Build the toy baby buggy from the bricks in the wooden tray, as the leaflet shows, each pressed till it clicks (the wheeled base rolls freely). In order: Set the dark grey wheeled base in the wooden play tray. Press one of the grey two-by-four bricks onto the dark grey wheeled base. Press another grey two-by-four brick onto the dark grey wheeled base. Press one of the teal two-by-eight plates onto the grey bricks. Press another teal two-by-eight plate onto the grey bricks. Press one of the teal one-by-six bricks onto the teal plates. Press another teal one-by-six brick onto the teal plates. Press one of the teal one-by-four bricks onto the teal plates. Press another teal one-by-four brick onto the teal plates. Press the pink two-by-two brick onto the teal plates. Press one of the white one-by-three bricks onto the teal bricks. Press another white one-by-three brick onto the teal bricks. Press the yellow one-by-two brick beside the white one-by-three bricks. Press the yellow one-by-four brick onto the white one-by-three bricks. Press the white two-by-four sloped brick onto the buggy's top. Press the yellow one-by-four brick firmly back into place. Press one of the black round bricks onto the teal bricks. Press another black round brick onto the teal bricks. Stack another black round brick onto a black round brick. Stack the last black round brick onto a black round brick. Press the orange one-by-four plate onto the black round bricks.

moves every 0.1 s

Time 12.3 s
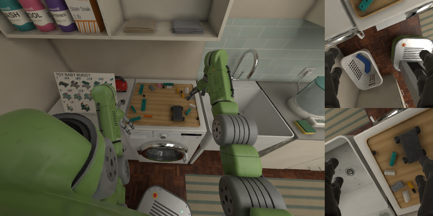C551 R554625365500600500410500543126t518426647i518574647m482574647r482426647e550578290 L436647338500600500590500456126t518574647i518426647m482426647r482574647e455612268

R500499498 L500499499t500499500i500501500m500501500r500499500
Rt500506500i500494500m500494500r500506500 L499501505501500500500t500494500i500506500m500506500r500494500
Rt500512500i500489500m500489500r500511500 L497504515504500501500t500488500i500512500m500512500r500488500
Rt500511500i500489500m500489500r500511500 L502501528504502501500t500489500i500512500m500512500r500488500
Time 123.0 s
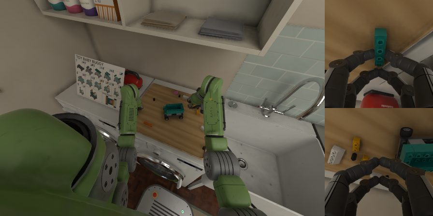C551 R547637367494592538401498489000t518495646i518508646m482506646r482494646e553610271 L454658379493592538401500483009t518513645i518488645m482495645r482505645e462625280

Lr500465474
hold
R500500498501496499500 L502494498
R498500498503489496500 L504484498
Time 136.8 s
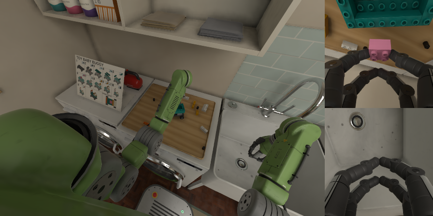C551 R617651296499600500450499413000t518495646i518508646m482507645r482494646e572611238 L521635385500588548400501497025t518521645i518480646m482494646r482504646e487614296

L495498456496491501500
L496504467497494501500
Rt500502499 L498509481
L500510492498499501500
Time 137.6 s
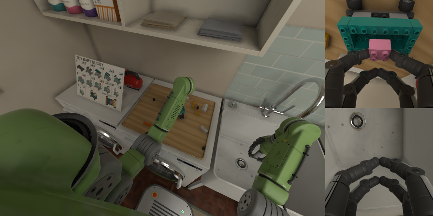C551 R617651296500600500450500413000t518495646i518508646m482507645r482494646e572611238 L519638374495589545401500489025t518521645i518480646m482494646r482504646e485617288

L501503499498500500500
L501505499
L501505499498500500500
L501505499
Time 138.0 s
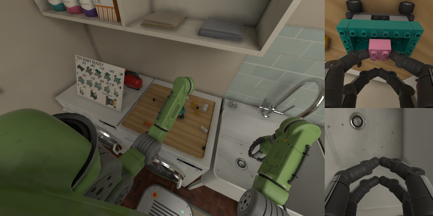C551 R617651296500600500450500413000t518495646i518508646m482507645r482494646e573611238 L519639374495591542401500489025t518521645i518480646m482494646r482504646e486617289

hold
L500502499
L500501500
L500502500
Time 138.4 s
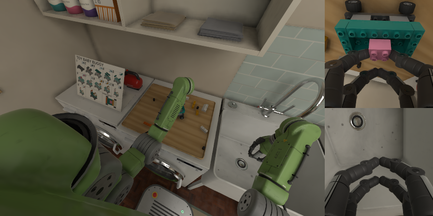C551 R617651296500600500450500413000t518495646i518508646m482507645r482494646e573611238 L519640374495590542401500489025t518521645i518480646m482494646r482504646e485617289

Rr500503499 L501501500501500500500
L501502499503500500500
L501503497506500501500
Rr500503498 L501503496508500502500
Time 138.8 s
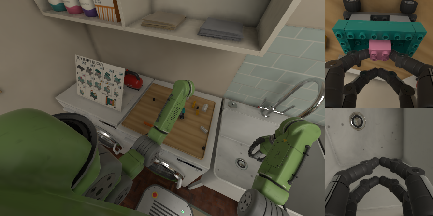C551 R617651296500600500450500413000t518495646i518508646m482507645r482494646e572611238 L519641374495588547401500489025t518521645i518480646m482494646r482504646e485619287

L501503495509500501500
L501504495509500501500
L501505496506500501500
Rr500503499 L501504498
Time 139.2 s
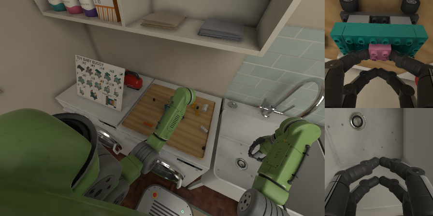C551 R617651296500600500450500413000t518495646i518508646m482507645r482494645e573611238 L519642373494583556401500489025t518521645i518480646m482494646r482504646e483624282

L501505499
L501505499
hold
hold
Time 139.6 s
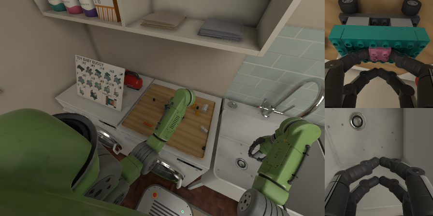C551 R617651296500600500450500413000t518495646i518508646m482507645r482493646e573611238 L519643373494583556401500489025t518521645i518480646m482494646r482504646e483624282

L500500498
L501498498
L501494499
L502492499
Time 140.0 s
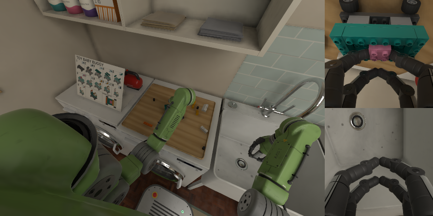C551 R617651296500600500450500413000t518495646i518508646m482507645r482493646e573611238 L519642373494583556401500489025t518521645i518480646m482494646r482504646e483624282

L502498498
L501505498
L501507499
L501506499
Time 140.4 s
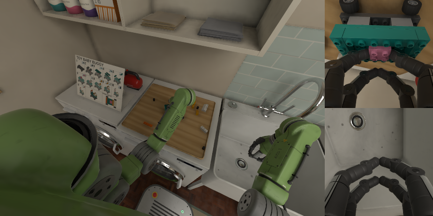C551 R617651296500600500450500413000t518495646i518508646m482507645r482493646e573611238 L519643373494583556401500489025t518521645i518480646m482494646r482504646e483624282

hold
hold
hold
L500503498
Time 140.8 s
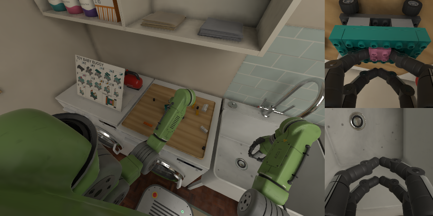C551 R617651296500600500450500413000t518495646i518508646m482507645r482493646e573611238 L519644373494583556401500489025t518521645i518480646m482494646r482504646e483624282

Rr500504499 L500506498
L501508499
L501510499
L501512498
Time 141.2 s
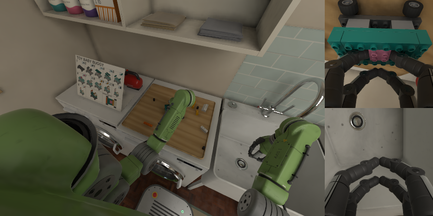C551 R617651296500600500450500413000t518495646i518508646m482507645r482494646e573611238 L519645374494582556401500489025t518521645i518480646m482494646r482504646e483625282

L500511498
L500511498
hold
hold
L500508499
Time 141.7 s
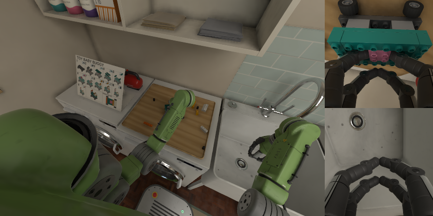C551 R617651296500600500450500413000t518495646i518508646m482507645r482494646e573611239 L519645374494582556401500489025t518521645i518480646m482494646r482504646e483625282

L500505499
L500502498
L500500498t500479491i500532485m500532480r500469479
L501500498t500492498i500512497m500512495r500488495
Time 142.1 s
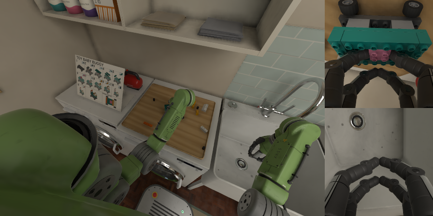C551 R617651296500600500450500413000t518495646i518508646m482507645r482494646e573611238 L519644373494583556401500489025t518521645i518480646m482494646r482504646e483625282

L501500498t500501500i500500501m500499500r500501500
Lt500501500i500499500
Lt500501499i500499499m500499499r500501499
Lt500501499i500498499m500499499r500501499
Lt500505500i500495500m500494500r500506500
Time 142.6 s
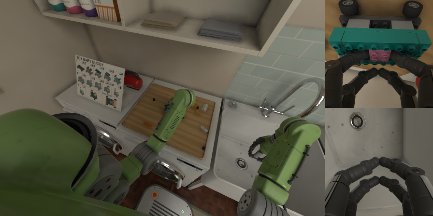C551 R617651296500600500450500413000t518495646i518508646m482507645r482494646e573611238 L519645373494583556401500489031t518524645i518477646m482492646r482506646e483625282

Lt500511501i500489500m500484500r500516500
Lt500509501i500492500m500481500r500521500
Lt500504501
L501498499t501497500i500503500m500499500r500503500
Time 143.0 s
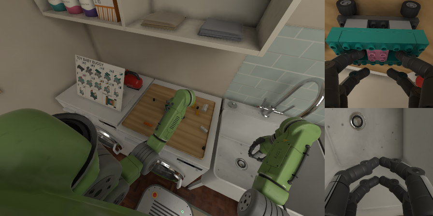C551 R617651296500600500450500413000t518495646i518508646m482507645r482494646e573611238 L519644373494583556401500489049t518534646i518469646m482475646r482525646e483625282

L501487499t501491500i500506500
L502476498500502501500t500498500i500501500m500501500r500499500
L508472493497509504500t500492499i500512498m500512497r500488497
L515476488493517509500t500499500i500501500m500501500r500499500
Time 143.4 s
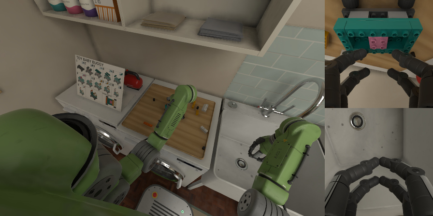C551 R617651296500600500450500413000t518495646i518508646m482507645r482494646e573611238 L520637372495583555400497495038t518527646i518474646m482478646r482522646e484621283

L522487483489528514500t500496501i500503501
L527498480486536517500t500497500i500504500m500502500r500498500
L528505478486540517500t500487496i500519494m500518494r500482494
L529506478486542515500t500498500i500502500m500501500r500499500
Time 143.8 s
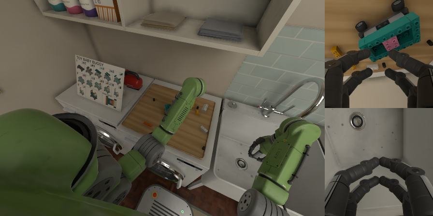C551 R617651296500600500450500413000t518495646i518508646m482507645r482494646e572611238 L530634364498591541412479542022t519520645i518482645m482485645r482515645e489613286

L529508478487543512500i500496502m500493502r500507502
L530509477487543510500
L530510477488544509500
L529510478488545507500
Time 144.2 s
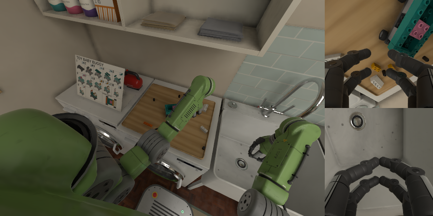C551 R617651296500600500450500413000t518495646i518508646m482507645r482494646e572611238 L541637356502597525451479584026t519521647i518479647m482480646r482521646e494606288

L529512478489545504500i500499500
Rr500503499 L529513478489545502500
L529514478490545500500
L529513478491545498500
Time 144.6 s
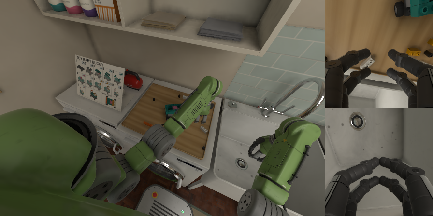C551 R617651296500600500450500413000t518495646i518508646m482507645r482494646e572611238 L554643345507600504522495597028t519522647i518478647m482478647r482522647e499601290

Rr500503498 L528514478491544495500
L527514479492542494500
L523512483494534494500
Rr500503499 L517509487496525494500
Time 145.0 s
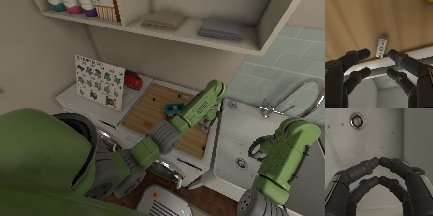C551 R617651296500600500450500413000t518495646i518508646m482507645r482494645e572611238 L565648337511599487572501569028t519522647i518478647m482478647r482522647e504599293

L509505493498514496500
L503502497
hold
hold
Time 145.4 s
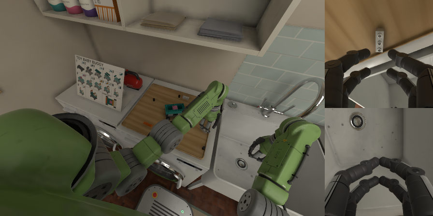C551 R617651296500600500450500413000t518495646i518508646m482507645r482493646e572611238 L567649335512598484580500560028t519522647i518478647m482478647r482522647e505599293

hold
hold
L502501500
L502502501
hold
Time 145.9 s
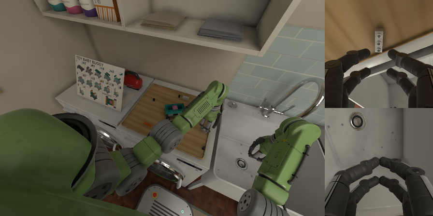C551 R617651296500600500450500413000t518495646i518508646m482507645r482493646e572611238 L567649335512598484580500560028t519522647i518478647m482478647r482522647e505599293

hold
hold
L501509498
L501517498499500500500
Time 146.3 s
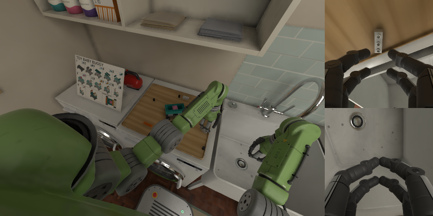C551 R617651296500600500450500413000t518495646i518508646m482507645r482493646e572611238 L567650335512598484580500560028t519522647i518478647m482478647r482522647e505599293

L501522499
Rr500504499 L501521500
L501518499
L501511499
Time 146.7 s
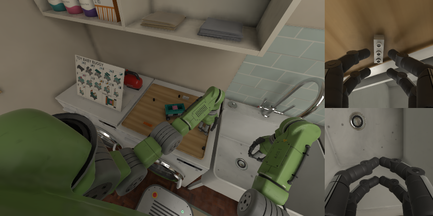C551 R617651296500600500450500413000t518495646i518508646m482507645r482494646e572611238 L567659335512598483580500560028t519522647i518478647m482478647r482522647e505603293

L501505499
L501502499
hold
Lt500497500i500503500m500503500r500497500
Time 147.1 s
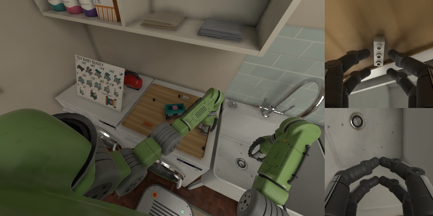C551 R617651296500600500450500413000t518495646i518508646m482507645r482494646e572611238 L567660335512598483580500560028t519522647i518478647m482478647r482522647e505604293

Lt500495500i500505500m500505500r500495500
Lt500495500i500505500m500505500
Lt500495500i500505500m500505500r500495500
Lt500495500i500505500m500505500r500495500
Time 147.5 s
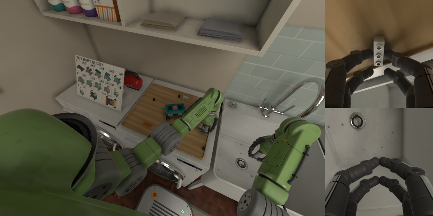C551 R617651296500600500450500413000t518495646i518508646m482507645r482494646e572611238 L567660335512598483580500560016t519515647i518484647m482484647r482516647e505604293

Lt500495500i500505500m500505500r500495500
Lt500497500i500501500m500505500r500495500
Lt500500499m500505500r500495500
Lm500505500r500495500
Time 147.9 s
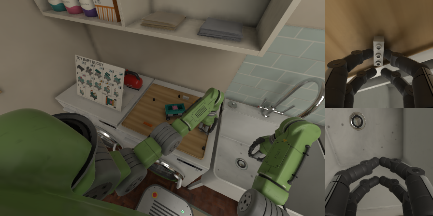C551 R617651296500600500450500413000t518495646i518508646m482507645r482494646e572611238 L568660335512598483580500560014t519514647i518484647m482490647r482511647e505604293

Lm500505500r500495500
Lm500506500r500495500
Lt500495499i500509497m500507497r500493497
Rr500503498 Lt500484493i500525488m500522487r500478487
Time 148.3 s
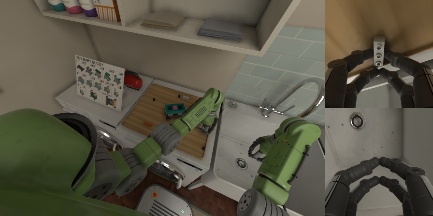C551 R617651296500600500450500413000t518495646i518508646m482507645r482494646e572611238 L567660335512598483580500560012t519514646i518486647m482494647r482506646e505604293

Lt500474486i500537477m500534475r500466475
Lt500472483i500540474m500537472r500463472
Lt500472483
Lt500472484
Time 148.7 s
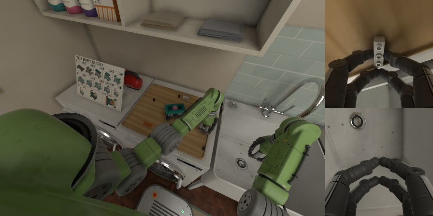C551 R617651296500600500450500413000t518495646i518508646m482507645r482494645e572611238 L567660335512598483580500560009t519512645i518487646m482496645r482505645e505604293

hold
hold
L499489501
L496477505501498500500
L488468516501489501500
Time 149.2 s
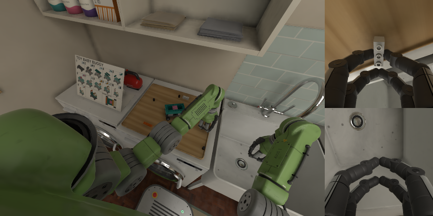C551 R617651296500600500450500413000t518495646i518508646m482507645r482494645e572611238 L566654337513598484578500562009t519512645i518487646m482496645r482505645e504602293

L478467527500479502500
L470469536500472502500
L465473542501469501500
L463478544501468501500
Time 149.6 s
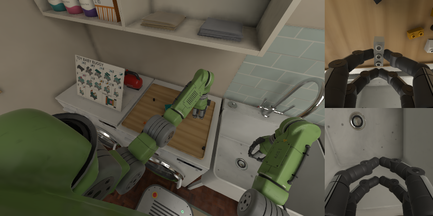C551 R617651296500600500450500413000t518495646i518508646m482507645r482494645e572611238 L553641353517598491547500588009t519512645i518487646m482496645r482505645e499598298

L462481545500467501500
L464484544499468500500
L465488542500469499500
L471496534500474499500
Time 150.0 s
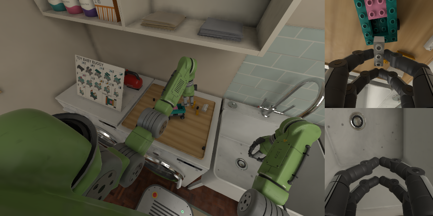C551 R617651296500600500450500413000t518495646i518508646m482507645r482494645e572611238 L538635372520598498503501600009t519512645i518487646m482496645r482505645e492596306

L479503524500481499500
L489507513500490500500
L496510504
L500507500
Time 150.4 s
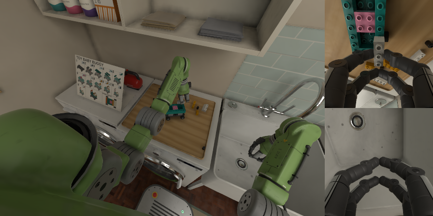C551 R617651296500600500450500413000t518495646i518508646m482507645r482494645e573611238 L534638377521598500490502600009t519512645i518487646m482496645r482505645e490598309

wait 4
L500500498
hold
hold
L501500498
hold
hold
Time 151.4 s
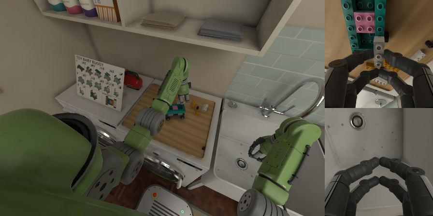C551 R617651296500600500450500413000t518495646i518508646m482507645r482494645e572611238 L534638377521598500491502600009t519512645i518487646m482496645r482505645e490598309

L501503498
L501506498
L501507499
L501506499500500499500
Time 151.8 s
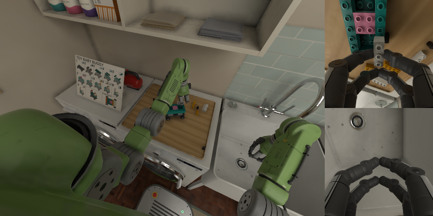C551 R617651296500600500450500413000t518495646i518508646m482507645r482494645e572611238 L534640377521598500491502600009t519512645i518487646m482496645r482505645e490599309

L500504499
hold
hold
hold
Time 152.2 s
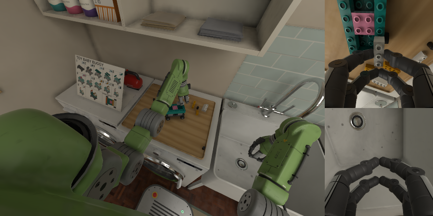C551 R617651296500600500450500413000t518495646i518508646m482507645r482494645e573611238 L534640377522598500491502600009t519512645i518487646m482496645r482505645e489600309

hold
L501504498
L501507498
L501509498
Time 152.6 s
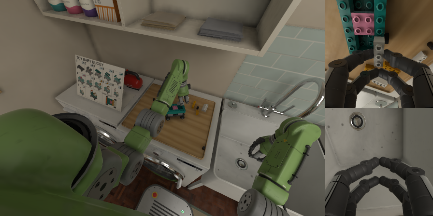C551 R617651296500600500450500413000t518495646i518508646m482507645r482494645e572611238 L534641377522598501491501600009t519512645i518487646m482496645r482505645e489600309

L501511498
hold
Rm500496499
hold
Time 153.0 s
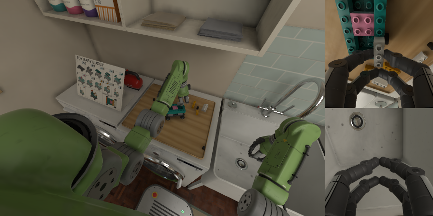C551 R617651296500600500450500413000t518495646i518508646m482507645r482494645e573611238 L534641378521598501491501600009t518512645i518487646m482496645r482505645e490600309

hold
hold
Rr500504499
L500508498
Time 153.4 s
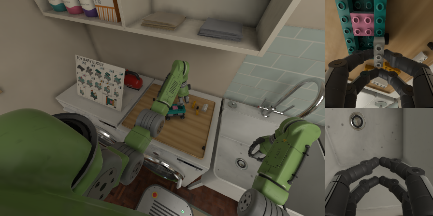C551 R617651296500600500450500413000t518495646i518508646m482506646r482493646e573611238 L534641378521598501491501600009t518512645i518487646m482496645r482505645e490600309

L500506498
L500503498
L501501498
L501500498t500484492i500524489m500522487r500478487
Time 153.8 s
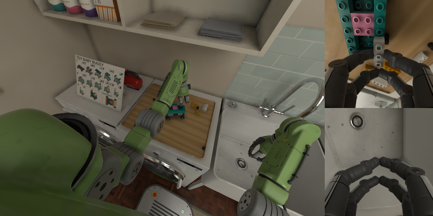C551 R617651296500600500450500413000t518495646i518508646m482506646r482493646e573611238 L534641377521598500491502600009t519512645i518487646m482496645r482505645e490600309

Lt500498499i500503499m500502499r500498499
Lt500501500i500499500m500499500r500501500
Lt500501500i500499500m500499500r500501500
Lt500501500i500499500m500499500r500501500
